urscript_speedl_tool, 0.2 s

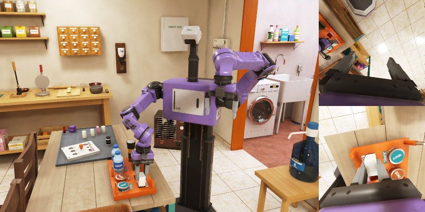R -84 628 970, -7 99 -8, -95 -10 -29, 29. L 243 303 912, 0 100 0, 90 0 -44, 94. Base. Camera 1534, 0 29 96, 100 0 0

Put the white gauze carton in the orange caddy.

speedl(in_tool([-0.003, -0.002, 0.016, 0.00, 0.00, 0.00]), a=5) # right
rq_move(180) # right
speedl(in_tool([0.000, 0.000, 0.000, 0.00, 0.00, 0.00]), a=5) # left
rq_move(0) # left
set_base([0.000, 0.000, 0.00])
